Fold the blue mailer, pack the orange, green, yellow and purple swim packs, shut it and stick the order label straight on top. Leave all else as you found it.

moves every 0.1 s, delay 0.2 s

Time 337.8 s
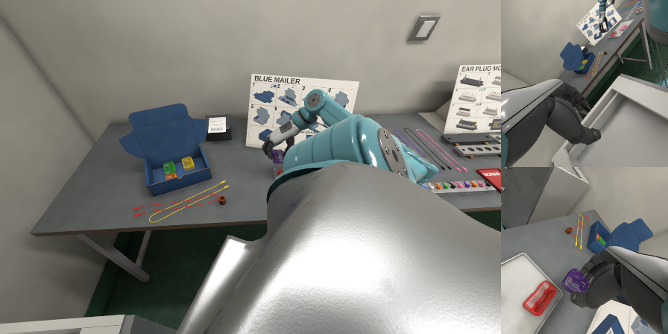C546 R526624384499599510401500485036t515521624i521571626m504572625e581579323 L387576218502600499483499401052t515487625i521420625m504420625e414562145 E433547

R447498508500495501500
R447498508500495501500
R447498508500495501500
R447499507501495501500
R447499505501495501500
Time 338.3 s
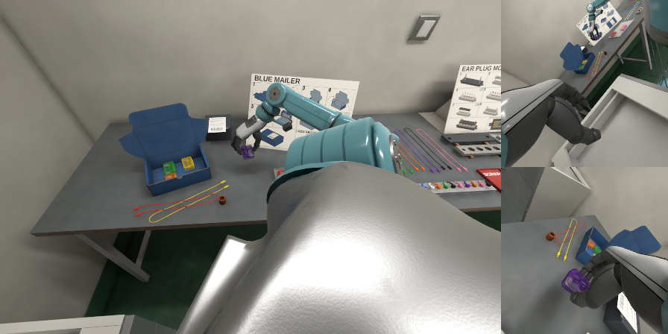C546 R498623388498600509403500475036t515521624i521571626m504572625e568575339 L387576218502600499483499401052t515487625i521420625m504420625e414562144 E433547

R449499500500495501500
R450501495500495501500
R451503488500495501500
R452506482500496501500
R456509479500496501500
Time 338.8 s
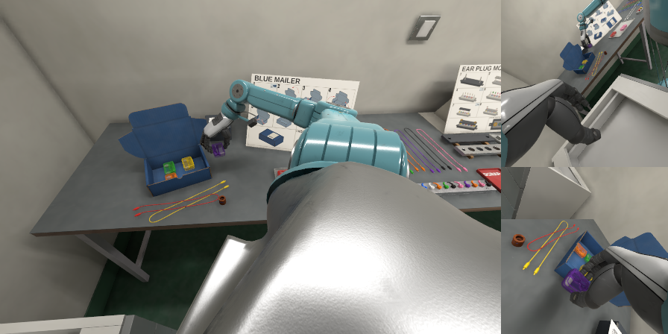C546 R471622389497600510406500467036t515521624i521571626m504572625e549570352 L387576218502600499483499401052t515487625i521420625m504420625e414562144 E433547

R462513480500496500500
R471520484
R480526489501499501500t502516496
R489531493501499501500
R495532497
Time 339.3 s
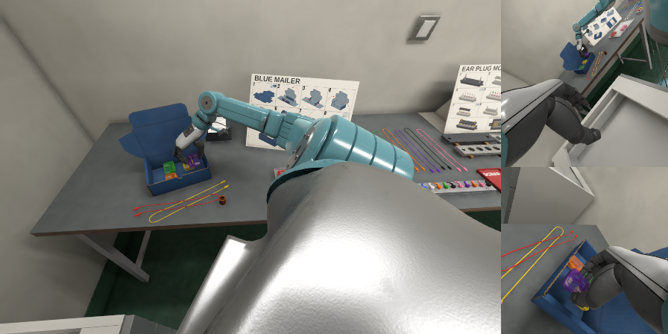C546 R450628380497600509408501460036t515521624i521571626m504572625e533579351 L387576218502600499483499401052t515487625i521420625m504420625e414562145 E433547

R498529499
R499524500
R500514500500500500500
hold
hold
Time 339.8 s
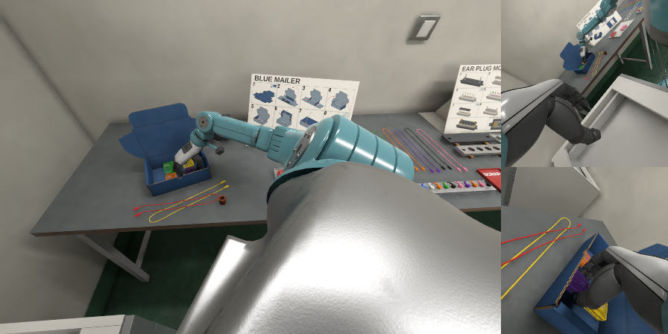C546 R447644378496599510409500460036t515521624i521572626m504572625e528585347 L387576218502600499483499401052t515487625i521420625m504420625e414562144 E433547

hold
Rt501508499i500494499m500497499
Rt500501500i500500501m500499500
Rt500499500i500501500m500501500
Rt500499500i500502500m500502500
Rt500498500i500502499m500503500
Rt500498500i500503500m500503500
Rt500494500i500507500m500507500
R500500500t500496500
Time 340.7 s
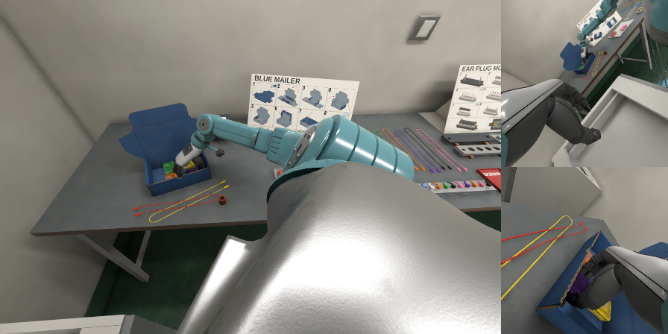C546 R447645378496599510409500460041t515518624i521574626m504574625e527585347 L387576218502600499483499401052t515487625i521420625m504420625e414562144 E433547

Rt500497500
hold
R500488499
R499468497
R497455493500501500500
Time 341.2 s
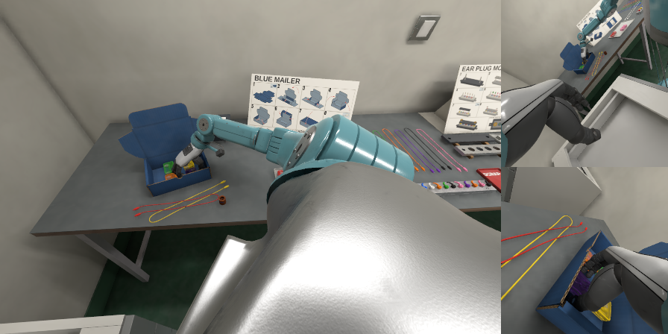C546 R447645378496599509409500460052t515514624i521581626m504581625e527586347 L387576218502600499483499401052t515487625i521420625m504420625e414562144 E433547

R495455486499503500500
R492461477498505500500
R489467468498506500500
R487470461498507500500
R485473457497507499500
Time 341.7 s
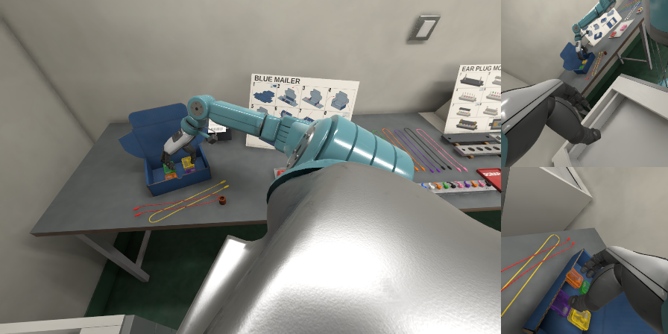C546 R444624371496600509407500464052t515514624i521581626m504581625e532580350 L387576218502600499483499401052t515487625i521420625m504420625e414562144 E433547

R484475455497508499500
R483476454497508500500
R484476453497509500500
R484476453497509500500
R484475454497508500500
